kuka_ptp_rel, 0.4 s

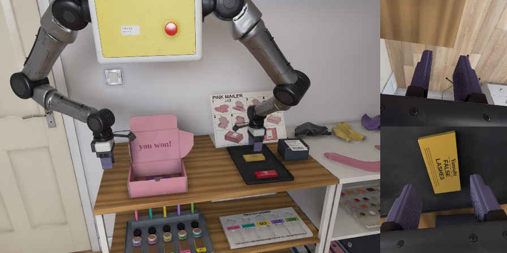R joints 1 43 -31 77 43 -60 -82, 340 -431 78, 0 0 -100, 100 10 0, 65. L joints 28 47 -125 127 1 -74 29, 40 207 177, 1 0 -100, -99 -10 0, 30. Torso joints 741. Base. Camera -875 -98 677, 93 -1 -37, -2 -100 -3

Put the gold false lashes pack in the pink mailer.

R: PTP_REL {A1 3.11, A2 -5.02, A3 -1.95, A4 -11.51, A5 -0.93, A6 5.62, A7 -4.34}
R: GRIP(60.9)
L: PTP_REL {A1 -0.02, A2 -0.12, A3 0.05, A4 -0.05, A5 0.04, A6 -0.02, A7 0.02}
